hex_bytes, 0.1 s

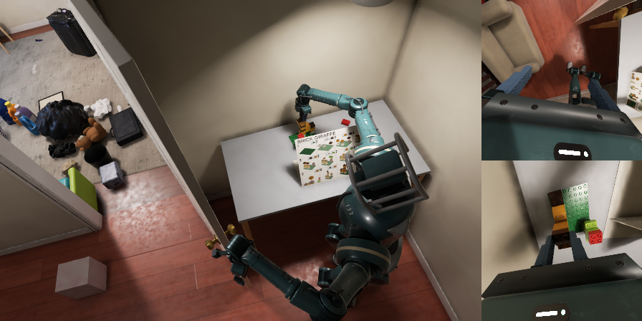R 159 1443 1241, 0 100 1, 34 1 -94, 30. L -144 1134 309, 0 100 0, 32 0 95, 110. Base. Camera 1625, -12 82 55, 99 14 0

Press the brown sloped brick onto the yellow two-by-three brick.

800800800800800800FFF800800800800800800000800800800
